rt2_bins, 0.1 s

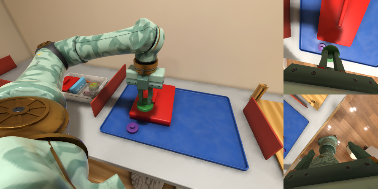R 383 -151 293, 0 0 -100, 0 -100 0, 110. L 374 335 136, -1 -2 -100, 60 -80 1, 18. Base. Head 52 40. Camera 145 67 460, 48 60 -64, 78 -62 0

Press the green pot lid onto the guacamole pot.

0 128 128 128 128 128 128 0 125 146 127 128 128 128 255 128 128 128 128 128
